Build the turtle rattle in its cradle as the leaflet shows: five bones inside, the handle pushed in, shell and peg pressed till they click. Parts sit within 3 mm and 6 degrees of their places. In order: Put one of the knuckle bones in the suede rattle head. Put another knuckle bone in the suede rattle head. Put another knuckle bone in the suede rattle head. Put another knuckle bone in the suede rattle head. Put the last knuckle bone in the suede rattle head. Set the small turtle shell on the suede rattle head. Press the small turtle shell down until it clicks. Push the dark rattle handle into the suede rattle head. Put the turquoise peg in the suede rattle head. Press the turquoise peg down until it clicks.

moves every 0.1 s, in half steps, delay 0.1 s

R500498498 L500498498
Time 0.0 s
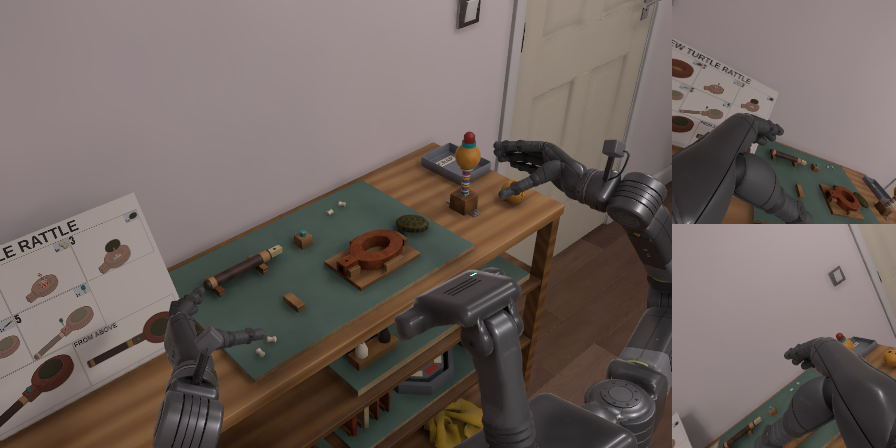C535 R566653508404525515510480597096t515488623i521606624m504606625r487607622l472604602e649713488 L453669438549531582581518445096t515512623i521394624m504394625r487393622l472396602e426732368

R502492496e502494498 L502492496e501494494
R505478492502500500500e507480491 L503478492502500500500e502478478
R507460489e512464483 L505458490e508460467
R505446489502500502500e512450479 L505446490502500502500e512448463
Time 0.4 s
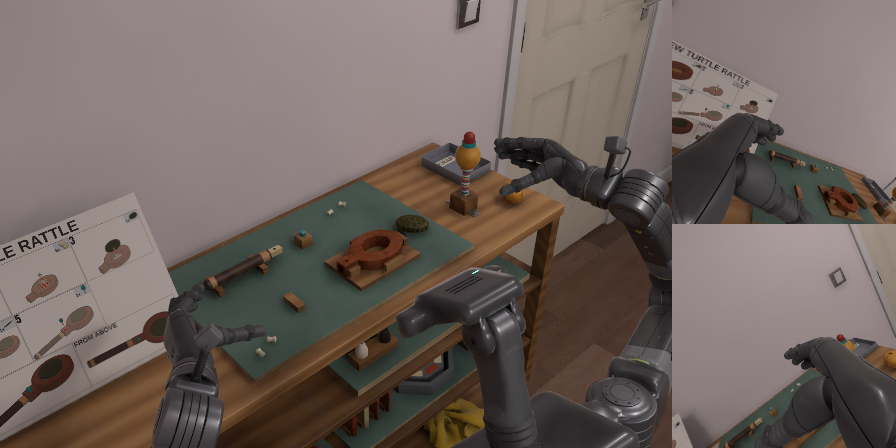C535 R566650508404525515510479597096t515488623i521606624m504606625r487607622l472604602e650712487 L453666438549530582581519445096t515512623i521394624m504394625r487393622l472396602e426730367

R503436492e508442483 L505438492e514438467
R500440498e504442486 L500442496e513442471
R500448502e506446487 L500448500e513446475
R500454500e508452483 L498454502e513452477
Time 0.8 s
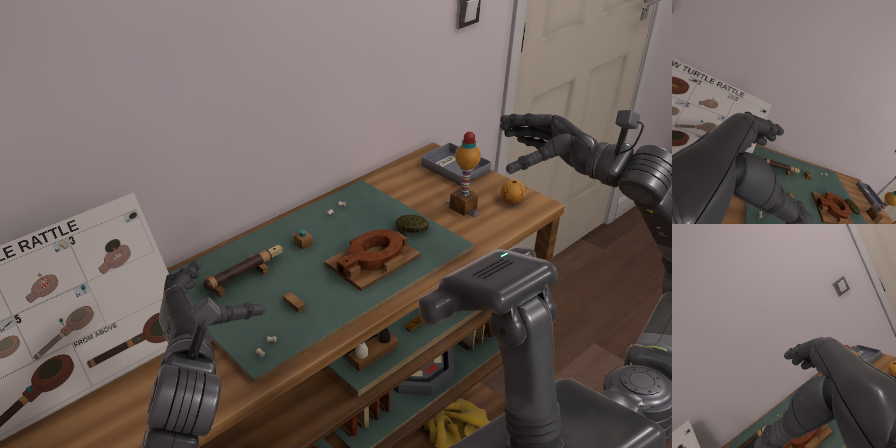C535 R567638506404524515510479597096t515488623i521606624m504606625r487607622l472604602e651700484 L454654436549530582581520445096t515512623i521394624m504394625r487393622l472396602e428718360

R500456500e510452483 L500456500e512454479
R500456498e510454485 L500456500e514456481
R500456500e510452485 L500458500e514456483
R498458500e508454485 L500458500e512456483
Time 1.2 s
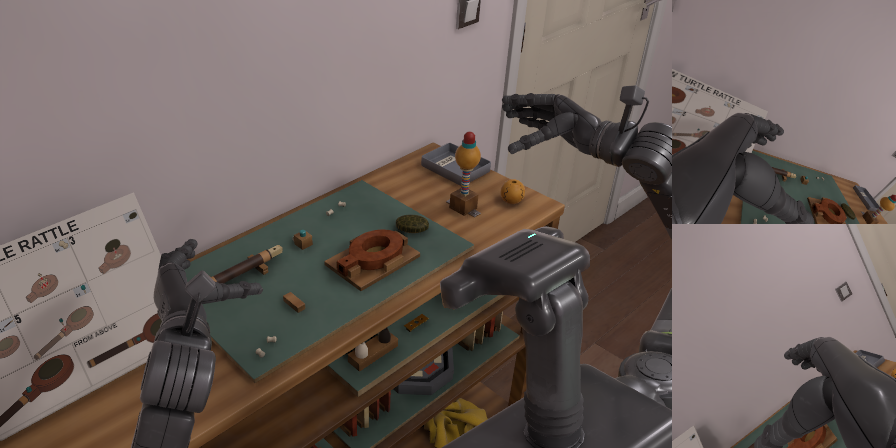C535 R567630507404524515510479597096t515488623i521606624m504606625r487607622l472604602e653691480 L454646437549530582581520445096t515512623i521394624m504394625r487393622l472396602e431708356

R498458502e505454489 L498458500e512456485
R498460502e503456488 L498460502e512456485
R498466504e510458485 L498466504498500498500e512460483
R498478504498500498500e514464483 L498478504e512470481
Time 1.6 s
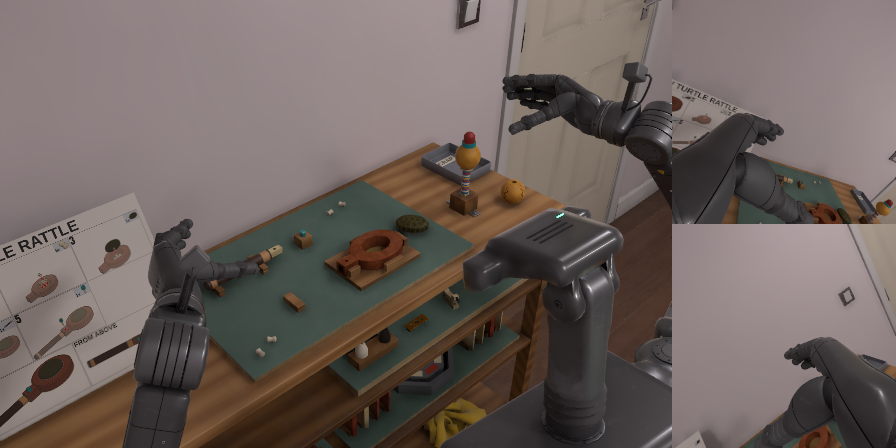C535 R566621507404524515510479597096t515488623i521606624m504606625r487607622l472604602e654681478 L454637438549530582581519445096t515512623i521394624m504394625r487393622l472396602e433699353

R500492502 L498492502e507486487
R500500500
hold
hold
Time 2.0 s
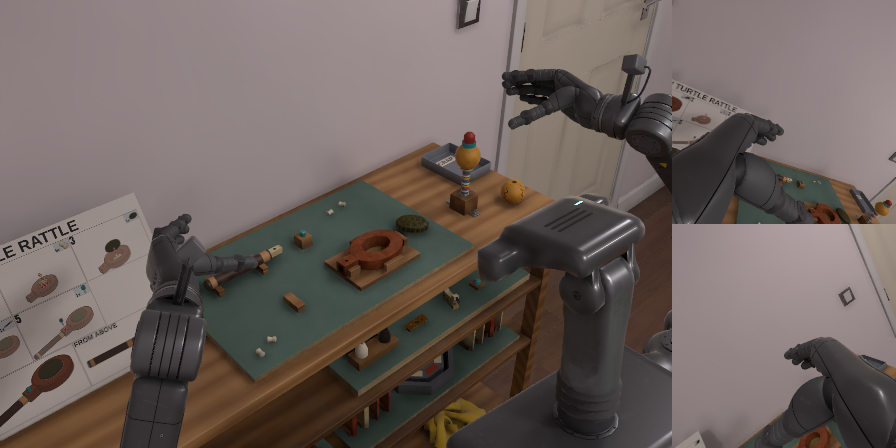C535 R566620508404525515510480597096t515488623i521606624m504606625r487607622l472604602e657677475 L453636438549531582581518444096t515512623i521394624m504394625r487393622l472396602e435696350

hold
R500496498
B503499501
B512495504
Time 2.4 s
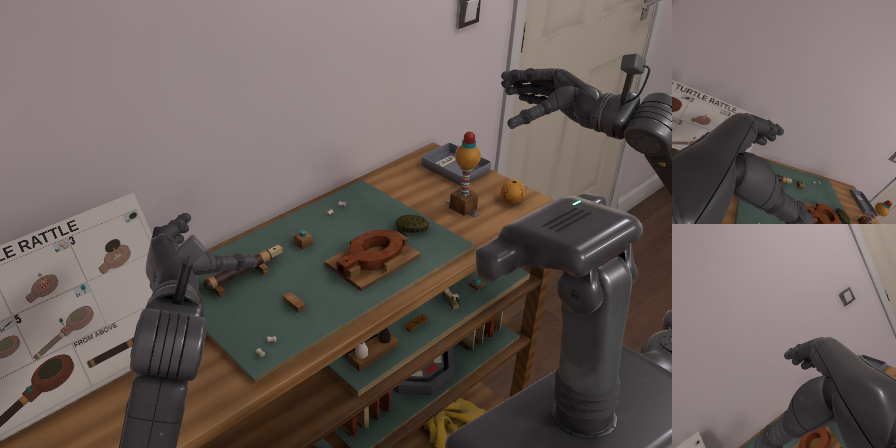C535 R566620508404525515510480597096t515488623i521606624m504606625r487607622l472604602e656677476 L453636438549531582581518445096t515512623i521394624m504394625r487393622l472396602e435695350

B525490509
B538484514
B548481518
B554478520
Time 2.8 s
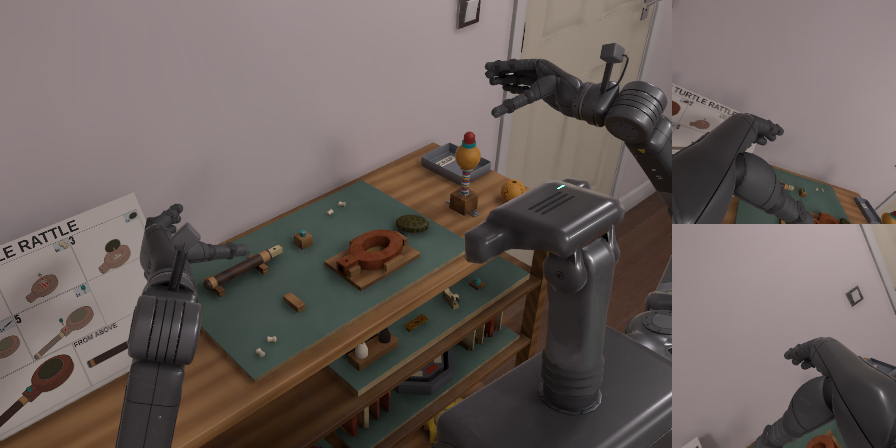C535 R559619520404525512507479598096t515488623i521606624m504606625r487607622l472604602e651677488 L449636446546530583583518447096t515512623i521394624m504394625r487393622l472396602e433695357

B557477521
B557477521
B554479519
B546482517
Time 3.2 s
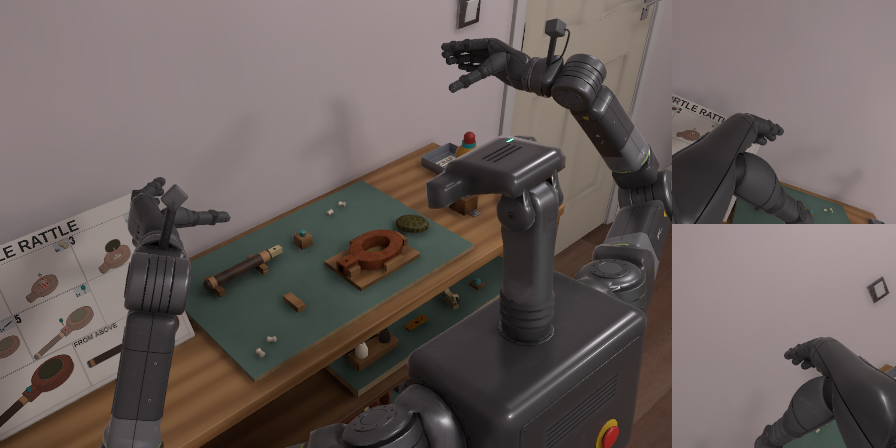C535 R547620543403525507502480598096t515488623i521606624m504606625r487607622l472604602e639677518 L440636464542531586586518452096t515512623i521394624m504394625r487393622l472396602e429695374

L501498494 B536485513
B524490509
B511495504
hold
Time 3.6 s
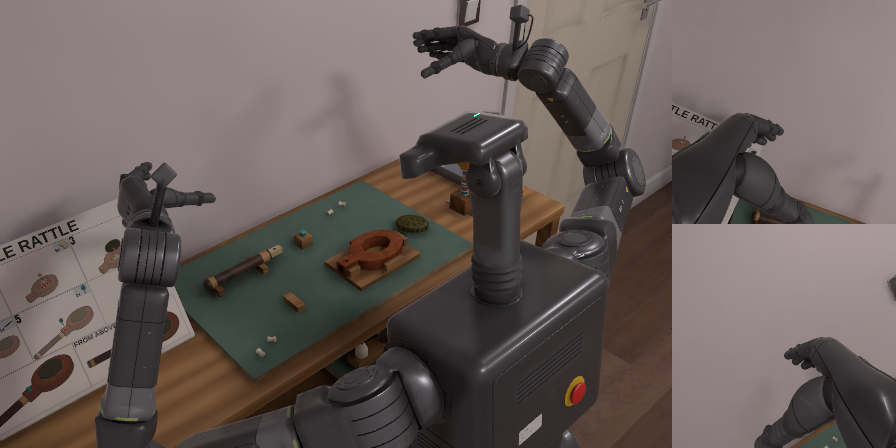C535 R536620561403525502497480598096t515488623i521606624m504606625r487607622l472604602e630677538 L433636477538531587588518455096t515512623i521394624m504394625r487393622l472396602e426695385

hold
hold
hold
hold
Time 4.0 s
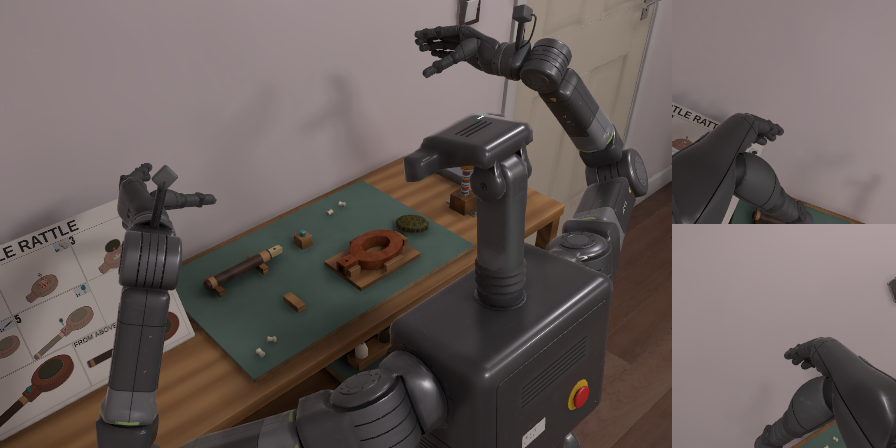C535 R536619558403525503497479598096t515488623i521606624m504606625r487607622l472604602e630677539 L433635475538531587588519455096t515512623i521394624m504394625r487393622l472396602e426695386

hold
hold
R503496494
hold
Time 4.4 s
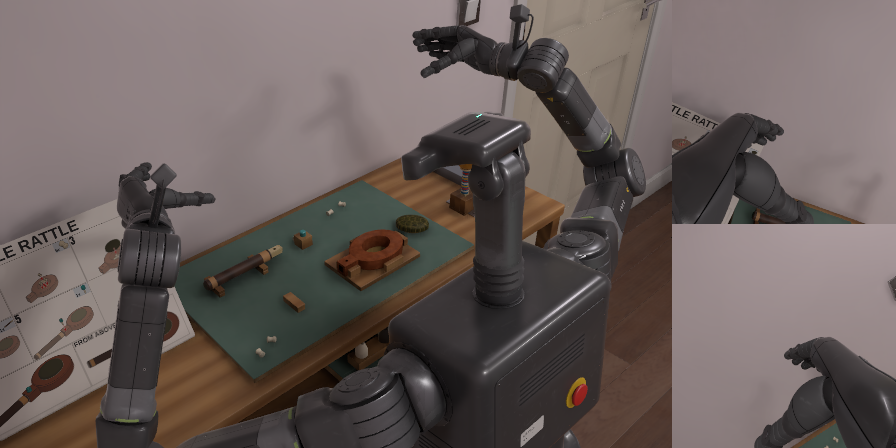C535 R536620560403525503497480598096t515488623i521606624m504606625r487607622l472604602e629677539 L433636476538531587588518455096t515512623i521394624m504394625r487393622l472396602e426695386

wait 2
Li499500500m500504500
Li498500500m500524497r500516501l500505502
Li496500500m501551480r500543492l502529507
Li495500500m502555456r502563465l506558491
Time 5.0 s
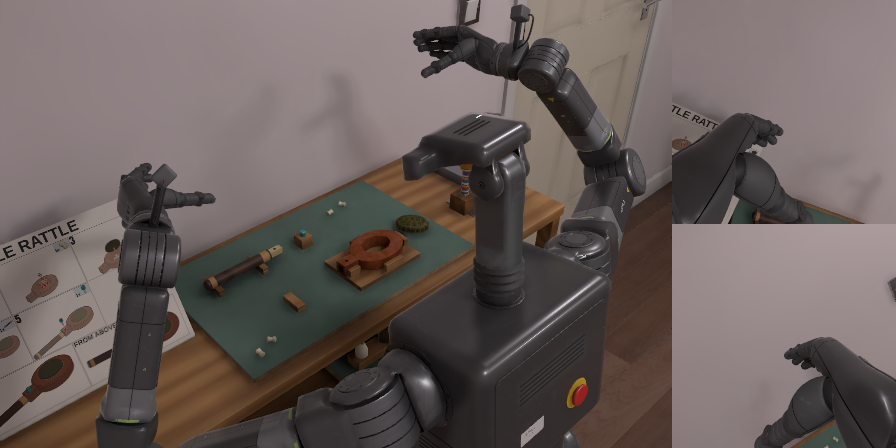C535 R536620559403525503497479598096t515488623i521606624m504606625r487607622l472604602e629677539 L433636476538531587588518455096t515512623i520394624m504409624r487402622l472399604e426695386

Lm502535456r503549448l507559464
Lm501513472r502523457l505534455
Lr501504479l501508467
Lm500501495l500499486
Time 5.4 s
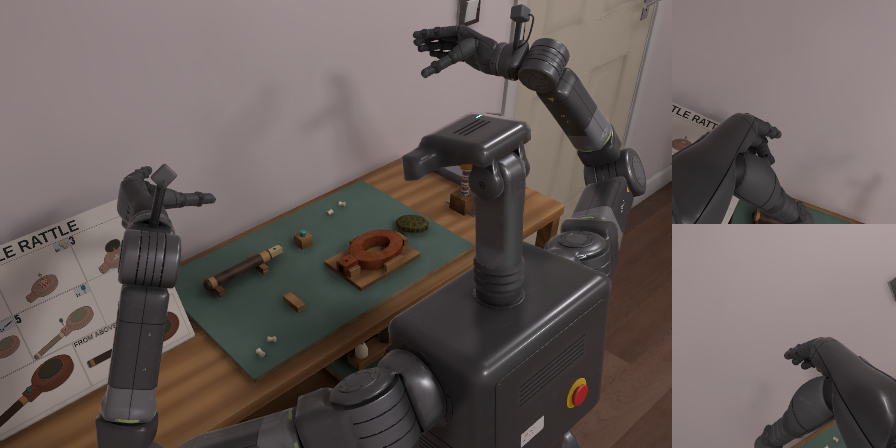C535 R536620559403525503497479598096t515488623i521606624m504606625r487607622l472604602e629677539 L433636476538531587588518455071t515512623i515396624m506456579r490460572l479462569e426695386

Lt500499500i500502500r500500495l500500494
L506512501498504502500t500493501i500507501m500500497
L512530503493508505500t500488501i500512500
L517546508491510509500t500486500i500508499
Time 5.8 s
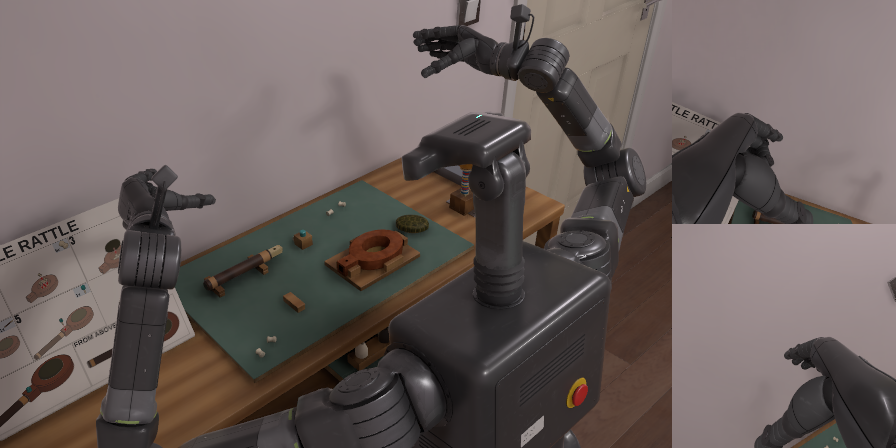C535 R536620559403525503497479598096t515488623i521606624m504606625r487607622l472604602e629677539 L434637476539532586587519454063t515508624i515404627m506456574r490460566l478461560e426696386

L519554508489512511500t500487495
L521562510487514511500t500488488i500506490
L523564511487514513500t500488484i500511483
L525568511487516513500t501490487i501511484
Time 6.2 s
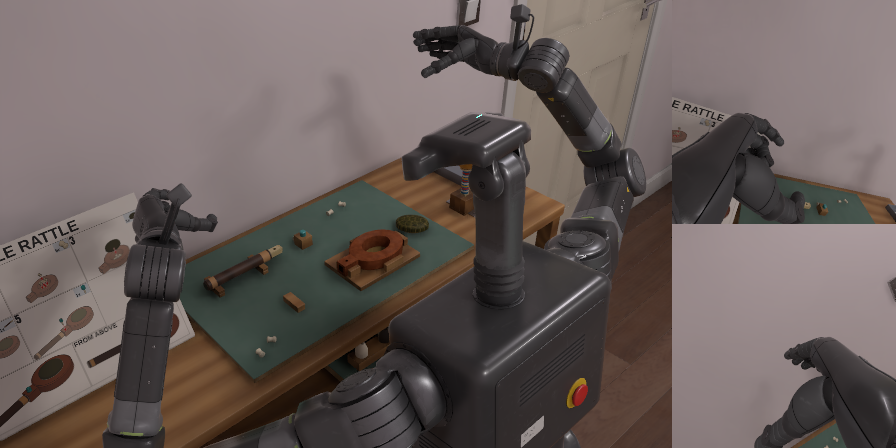C535 R536620559403525503497479598096t515488623i521606624m504606625r487607622l472604602e629677539 L438649478544542580581520445040t516490617i515415621m506456574r490460566l478461559e428700383

L525570511487516513500t501488493i501510491
L525568511487516513500t500497497i501506497
L525568513487516513500t500496499i500503499
L527568513487516513500t500498500i500504500
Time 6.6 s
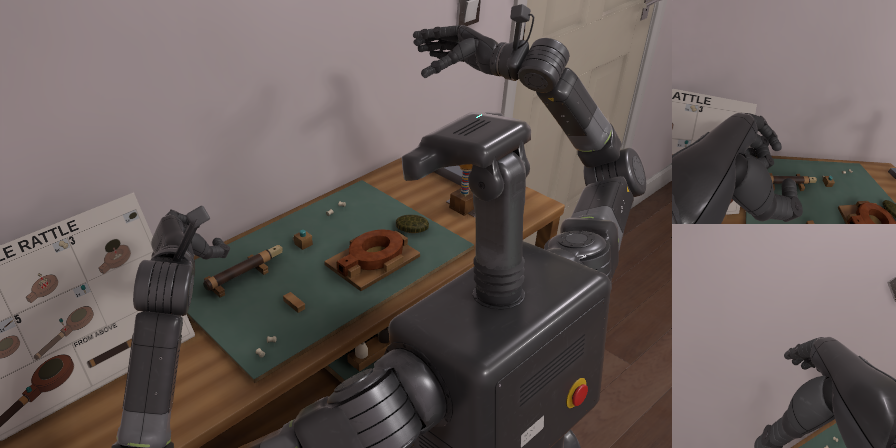C535 R536620559403525503497479598096t515488623i521606624m504606625r487607622l472604602e629677539 L443664480548553570572522435024t516480607i517427608m506456574r490460566l478461559e430705381

L527568511487514513500i500503500
L525568511485514512500
L525568511485516512500t500497498i501505498m500500499
L525568513487516513500t500500499i500501500m500501500
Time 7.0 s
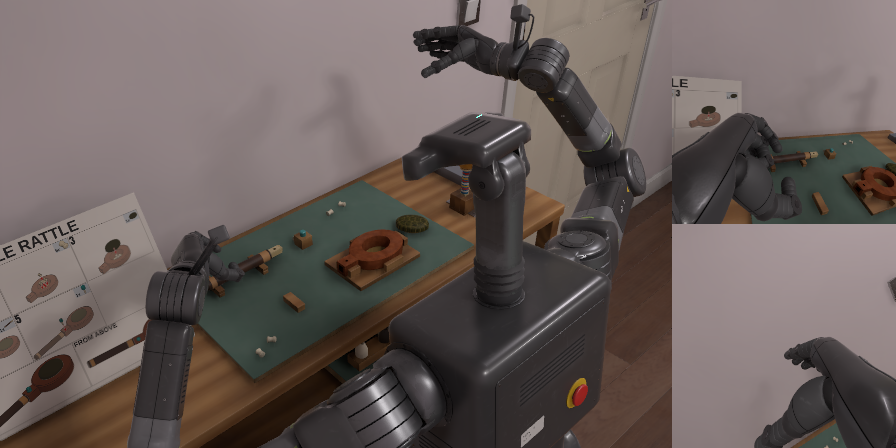C535 R536620559403525503497479598096t515488623i521606624m504606625r487607622l472604602e629677539 L447677482549562561564521426020t516478607i517429608m506456574r490460566l478461559e432709379

L525568513487514513500t501500500i500499500
L525568511487514513500m500500501
L527568511487516513500
L527568511487516513500
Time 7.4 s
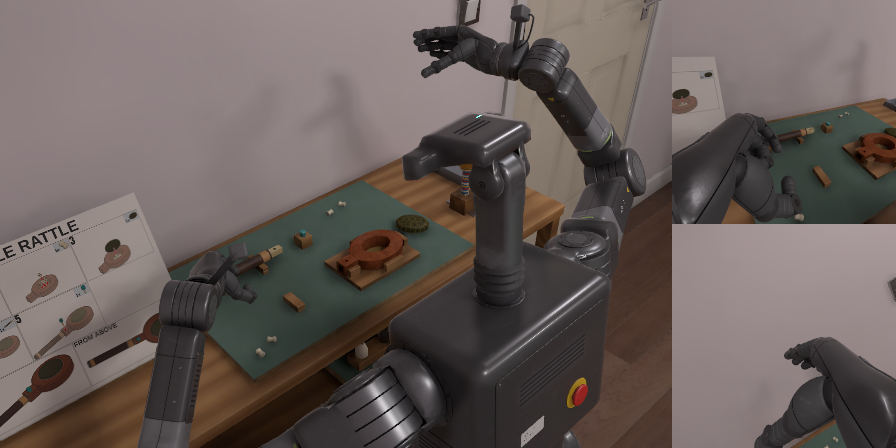C535 R536620559403525503497480598096t515488623i521606624m504606625r487607622l472604602e629677539 L453694485549573547553518417019t517477606i517430607m506457574r490460566l478461559e433712380

L525570513487516513500
L523568513487514513500
L523566511487514511500
L519562508487514511500
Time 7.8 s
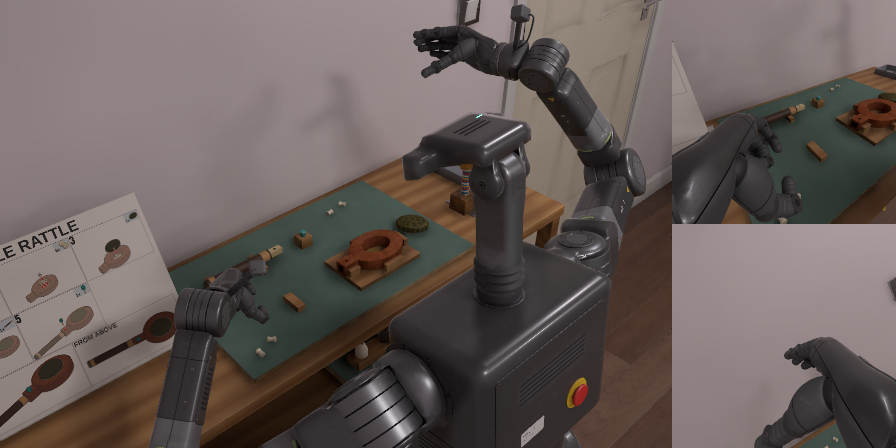C535 R536620559403525503497480598096t515488623i521606624m504606625r487607622l472604602e629677539 L458708487547581535542514410019t517477607i517429607m506456575r490460566l478461559e435715382

L515560506487514511500
L510554505489512511500
L508550503491510509500
L504546502491508507500
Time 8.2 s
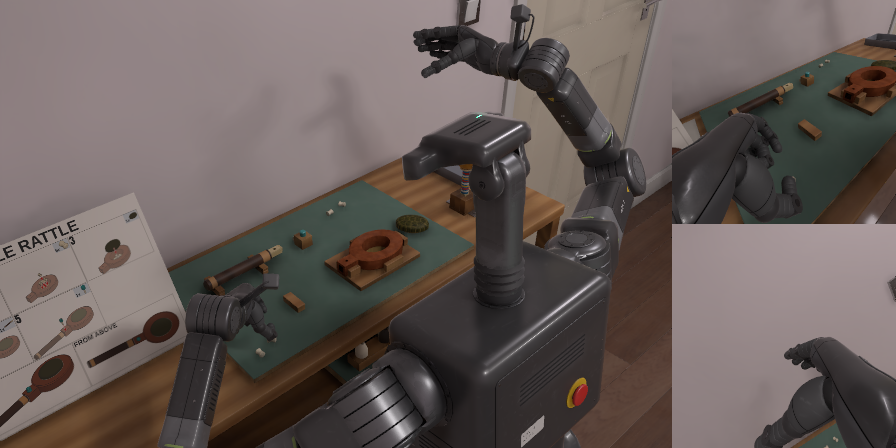C535 R536620560403525503497480598096t515488623i521606624m504606625r487607622l472604602e629677539 L461719488544586524534509406019t517477607i517429607m506456575r490460566l478461559e436718385

L502540500493508507500
L500524500495506506500
L502510498
hold
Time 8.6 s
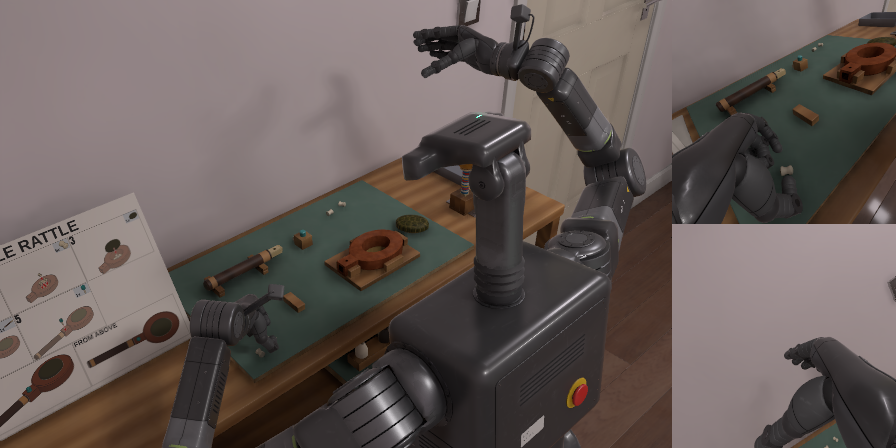C535 R536620560403525503497480598096t515488623i521606624m504606625r487607622l472604602e629677539 L461728488541590518528506404019t517477607i517429607m506456575r490460566l478461559e437720386

L500498498
hold
L498502500t500495500i500504500
L498514500i500505500
L498524502
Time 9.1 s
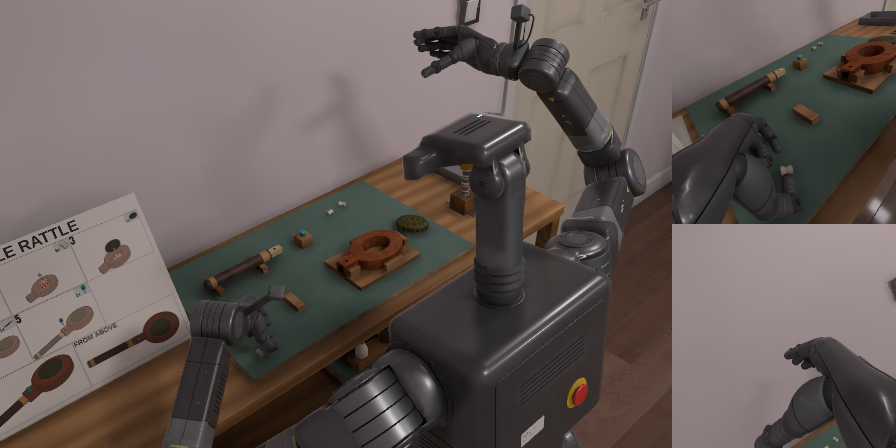C535 R536620560403525503497480598096t515488623i521606624m504606625r487607622l472604602e629677539 L461728488541590517528506404017t517475607i517431607m506456575r490460566l478461559e437720386

L498524500t500498500i501505500
L498518500i501505500
L500512498t500498500
L500506498t500497500i500505500
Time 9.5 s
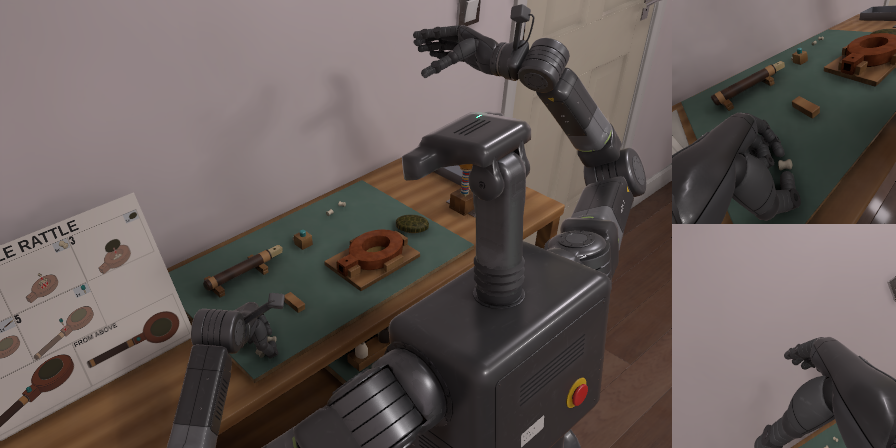C535 R536620560403525503497480598096t515488623i521606624m504606625r487607622l472604602e629677539 L461733489541590517528506404010t517472607i518437608m506457575r490460566l478461559e438721385

L500502498t500497500i500505500
Lt500496500i500505500
Lt500496500i501505500
Lt500496500i501505500
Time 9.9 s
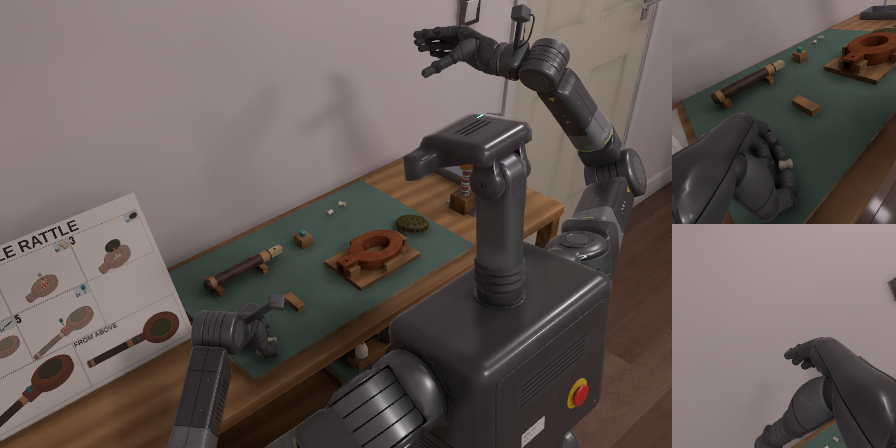C535 R536619559403525503497479598096t515488623i521606624m504606625r487607622l472604602e629677539 L461733488541590517528506404006t518469606i518441608m506457575r490460566l478461559e438721384

Lt499496500i500505500
Lt499500500i500501500
Lt499498499i500502498m500500499
L500498500t500497498i501503497m500500497r500499498l501499498
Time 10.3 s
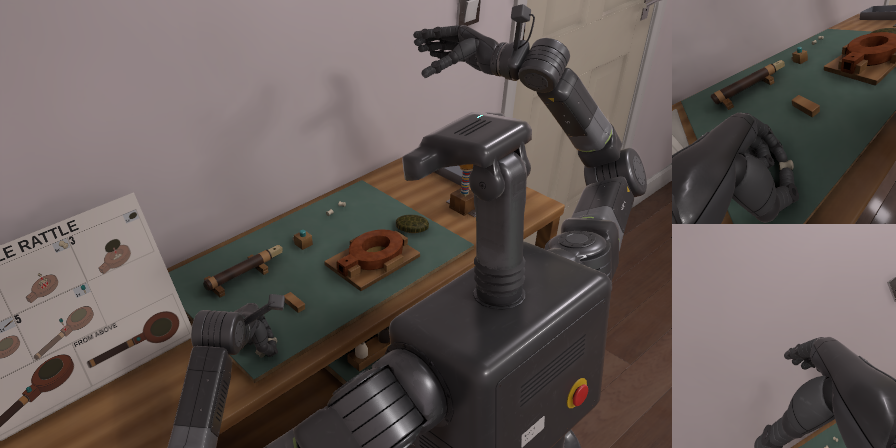C535 R536620559403525503497479598096t515488623i521606624m504606625r487607622l472604602e629677539 L461733489541590517528506404002t518468607i519445608m506457575r490460566l478461559e438721384

L502486502r500500497
L511468511502504502500t500496499i501504499m500500497r500500497l501500497
L525444529501512508500t500497499m500500497r500500497l500500498
L543434549499520512500t499498499i500503499m500500497r500500497l500500498
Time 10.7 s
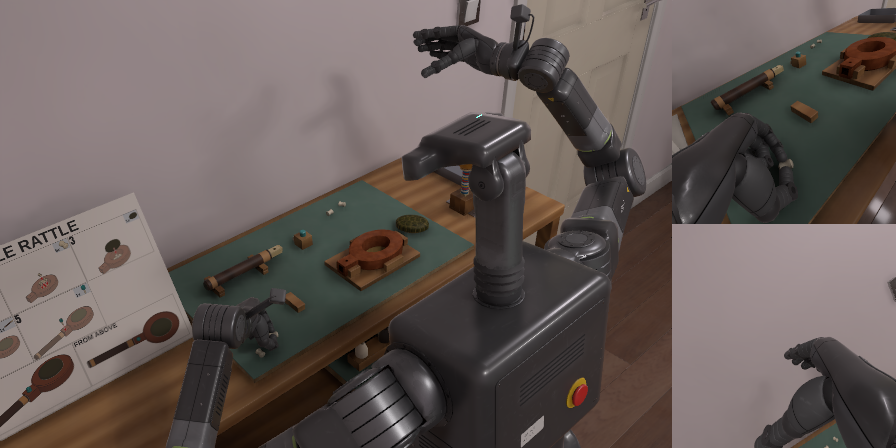C535 R536620559403525503497479598096t515488623i521606624m504606625r487607622l472604602e629677539 L461731490540590517527506404000t518466606i519445608m506456572r490460563l479460557e438721386

L559440569498524514500m500500497l500499498
L569460582498526516500t500498498m500500497r500499498l500499498
L577480589500526516500
L577492591500524516500
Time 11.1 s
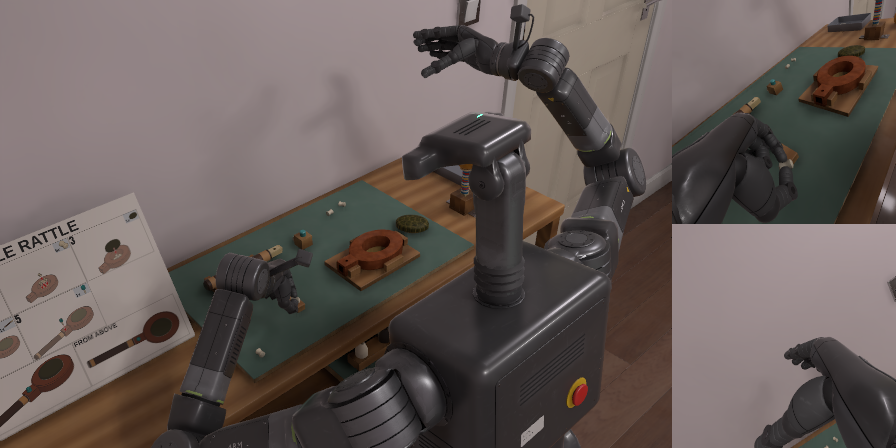C535 R536620560403525503497480598096t515488623i521606624m504606625r487607622l472604602e629677539 L474720505533594510509507401000t518466606i519445608m506456567r490460560l478459554e436718409

L577496589500524516500t500498499i501504498r500499499
L577496589500524516500t500497499m500499499l500500499
L577498589500524516500t500497498i501505497m500499498r500499498l500500498
L579498589500524516500t500496498i501506497m500499498r500499498l500499498
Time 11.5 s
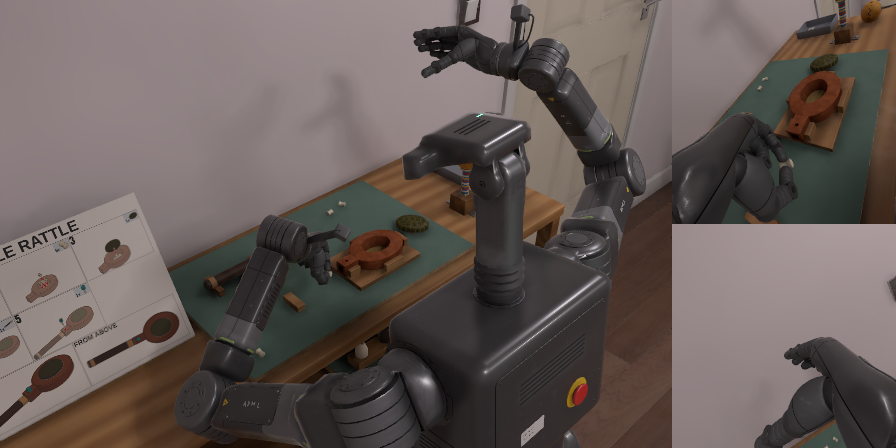C535 R536620560403525503497480598096t515488623i521606624m504606625r487607622l472604602e629677539 L489719523523597504490506401000t518466606i519445608m506456566r490459559l478459554e443714433

L579496589500524516500t500495497i501506496m500500498r500499498
L579496589500524514500i501507496m500500498r500499498l500499499
L579498589500524514500e567436586
L572504580500522514500e556422573
